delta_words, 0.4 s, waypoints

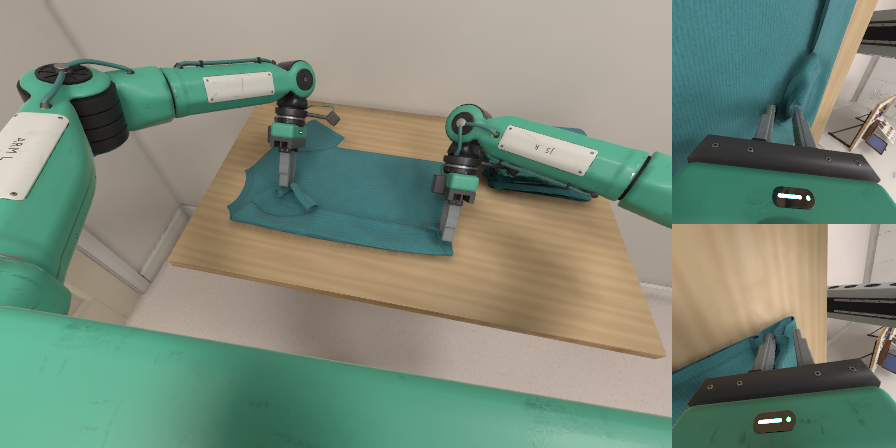R 223 530 342, -13 75 -65, -14 -66 -73, 27. L -112 524 482, -12 78 -61, -17 -62 -76, 26. Base. Camera 558, 0 83 57, 100 0 0

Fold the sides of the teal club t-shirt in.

R up 16 away 8 open 1 L right 1 up 15 away 2 tipaway 0 close 4
